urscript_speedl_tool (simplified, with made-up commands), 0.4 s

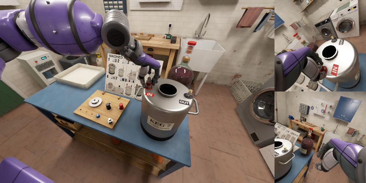R 405 131 138, -25 93 26, 21 -21 95, 20, tips 15 29 125, 24 64 125, 6 64 125, -10 40 66. L 48 237 310, 0 100 0, -89 1 -47, 25, tips 19 -27 124, 23 -67 125, 6 -67 125, -10 -43 56. Base. Head 18 43. Camera 523, 0 68 74, 100 0 0

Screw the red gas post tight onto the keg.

right: speedl(in_tool([0.000, 0.000, 0.000, 0.00, 0.00, 0.00]), a=5)
right: rq_move(202)
right: set_thumb([0.000, 0.000, 0.000])
right: set_index([0.000, 0.000, 0.000])
right: set_middle([0.000, 0.000, 0.000])
right: set_ring([0.000, 0.000, 0.000])
left: speedl(in_tool([0.001, 0.000, 0.000, -0.01, 0.00, -1.65]), a=5)
left: rq_move(209)
left: set_thumb([-0.010, -0.009, 0.000])
left: set_index([0.000, 0.009, 0.000])
left: set_middle([0.000, 0.014, 0.000])
left: set_ring([0.000, 0.008, 0.025])
set_base([0.000, 0.000, 0.000])
set_head([0.00, 0.00])
